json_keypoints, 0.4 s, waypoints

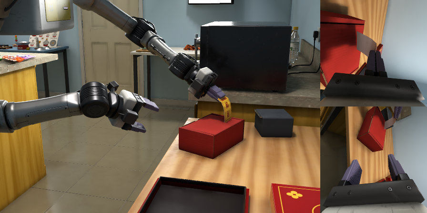R 347 -63 147, 74 53 -42, 51 -2 86, 65. L 575 138 163, 75 -41 -52, 45 -25 86, 0. Base. Camera 454 -1043 453, -7 96 -27, 100 7 0
{"right": {"points": [258.2, -125.8, 198.1, 325.0, -61.9, 110.6, 368.2, -63.4, 183.9]}, "left": {"points": [485.0, 187.1, 224.9, 579.7, 135.0, 171.6, 570.5, 140.3, 154.1]}, "base": [0.0, 0.0, 0.000]}

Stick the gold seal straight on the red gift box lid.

{"right": {"points": [258.3, -125.9, 198.2, 325.2, -62.0, 110.7, 368.4, -63.6, 184.0]}, "left": {"points": [452.4, 170.5, 217.1, 541.4, 108.7, 164.0, 530.3, 116.1, 142.7]}, "base": [0.1, 0.1, 0.000]}
